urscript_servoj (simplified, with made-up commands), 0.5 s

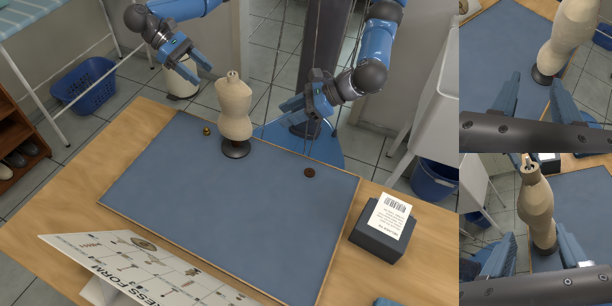R joints 16 24 77 59 -109 91, 563 -163 268, 0 84 -54, 100 0 -1, 57. L joints 6 10 91 50 -83 111, 563 92 217, 31 -74 -60, -92 -40 3, 44. Torso joints 835. Base. Camera 1154 281 821, -53 -33 -78, -48 88 -5
right: servoj([0.2720, 0.4240, 1.3433, 1.0255, -1.9075, 1.5960])
right: rq_move(101)
left: servoj([0.0994, 0.1706, 1.5884, 0.8812, -1.4554, 1.9335])
left: rq_move(135)
set_torso([0.835])
set_base([0.000, 0.000, 0.0000])

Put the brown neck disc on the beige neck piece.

left: servoj([0.2490, 0.1856, 1.2480, 0.9205, -1.3101, 1.6193])
set_base([0.000, 0.000, 0.0001])
